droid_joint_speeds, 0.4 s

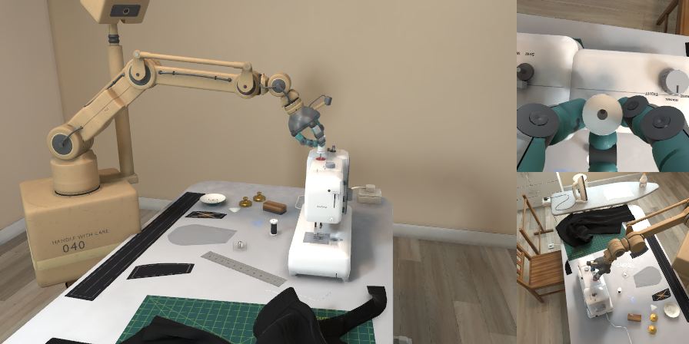R joints -53 51 96 0 56 120, 530 673 355, 34 45 -83, 44 -85 -28, 13, tips 0 -21 119, 18 10 121, -8 5 115. Torso joints 93. Camera 1688 -200 732, -83 47 -32, 49 87 -1

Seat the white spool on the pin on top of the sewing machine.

[0.00, 0.02, 0.14, 0.00, 0.00, 0.00, 1.00, 0.000, 0.000, 0.000, 0.000, 0.000, 0.000, 0.000, 0.000, 0.000, 0.000]
